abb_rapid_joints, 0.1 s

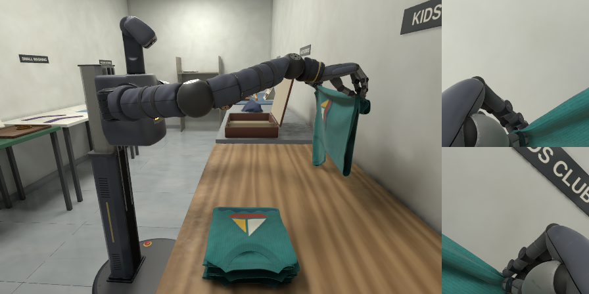R joints 96 31 -80 66 36 -44 53, 824 -205 367, 64 0 -77, 77 1 64, 0, tips 16 39 125, 21 52 126, 2 50 125, -12 47 122, -28 49 109. L joints 76 22 -38 68 20 -55 29, 819 211 367, 64 0 -77, -77 -1 -64, 0, tips 15 -37 125, 22 -51 126, 5 -53 126, -12 -47 122, -28 -49 109. Torso joints 641. Base. Camera 486 -1009 443, -10 95 -29, 100 9 -2
T_ROB_R: MoveAbsJ [95.8,31.0,-79.8,65.8,35.6,-43.9,52.9], vmax, fine, tool0;
T_ROB_R: g_MoveTo 0.0;
T_ROB_R: Set_thumb [15.7,38.6,124.5];
T_ROB_R: Set_index [21.4,51.7,126.1];
T_ROB_R: Set_middle [2.4,50.0,125.4];
T_ROB_R: Set_ring [-12.4,47.3,122.1];
T_ROB_R: Set_little [-27.7,49.1,108.7];
T_ROB_L: MoveAbsJ [76.2,21.6,-38.4,67.6,19.6,-55.1,29.5], vmax, fine, tool0;
T_ROB_L: g_MoveTo 0.0;
T_ROB_L: Set_thumb [15.2,-37.2,124.8];
T_ROB_L: Set_index [22.0,-50.6,125.8];
T_ROB_L: Set_middle [5.5,-52.6,126.1];
T_ROB_L: Set_ring [-12.4,-46.6,122.0];
T_ROB_L: Set_little [-28.0,-49.1,108.7];
Set_torso [641.4];
Set_base [0.0,0.0,0.0];

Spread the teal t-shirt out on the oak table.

T_ROB_R: MoveAbsJ [94.2,33.8,-79.5,71.7,33.9,-46.2,55.4], vmax, fine, tool0;
T_ROB_R: Set_thumb [20.4,76.6,103.5];
T_ROB_R: Set_index [18.6,28.0,114.6];
T_ROB_R: Set_middle [4.8,39.5,119.4];
T_ROB_R: Set_ring [-12.4,47.2,122.1];
T_ROB_R: Set_little [-27.5,49.6,108.7];
T_ROB_L: MoveAbsJ [73.3,23.7,-38.3,73.4,19.2,-57.8,30.9], vmax, fine, tool0;
T_ROB_L: Set_thumb [20.0,-76.3,104.1];
T_ROB_L: Set_index [18.0,-26.8,113.5];
T_ROB_L: Set_middle [5.1,-40.3,119.5];
T_ROB_L: Set_ring [-12.4,-47.4,122.0];
T_ROB_L: Set_little [-27.6,-49.6,109.2];
Set_base [-0.1,0.0,0.0];
